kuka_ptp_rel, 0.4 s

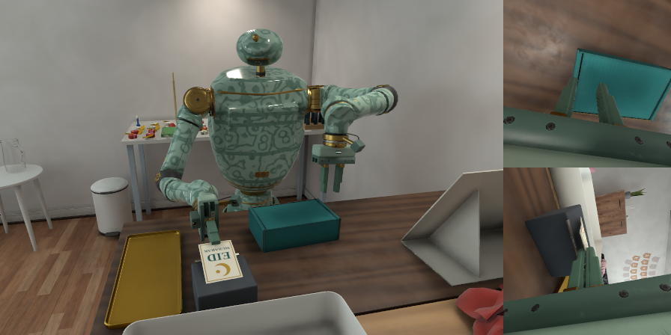R joints 36 26 -23 96 0 -36 -41, 713 -253 96, 99 6 -13, 13 2 99, 0. L joints 112 24 -96 86 123 -97 94, 591 87 148, 12 -8 -99, 5 -100 8, 29. Torso joints 207. Base. Camera 1374 -312 518, -92 20 -34, 22 98 0

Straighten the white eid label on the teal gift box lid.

R: PTP_REL {A1 1.80, A2 2.73, A3 -0.02, A4 6.61, A5 7.03, A6 -8.16, A7 0.35}
R: GRIP(5.0)
